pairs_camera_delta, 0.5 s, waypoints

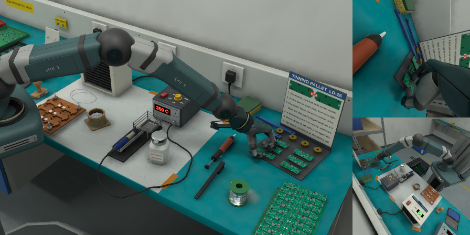R 285 120 1365, 32 93 18, 79 -37 50, 15, tips 18 26 106, 18 68 107, 7 44 75. Base. Camera 917, 0 -80 -60

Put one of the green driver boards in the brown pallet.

position x=+0 y=+0 z=+0 grip=-7 thumb thumb_x=+0 thumb_y=+5 thumb_z=+0 index index_x=+0 index_y=-5 index_z=+0 middle middle_x=+0 middle_y=+0 middle_z=+0 | base forward=+0 left=+0 turn_left=+0.0
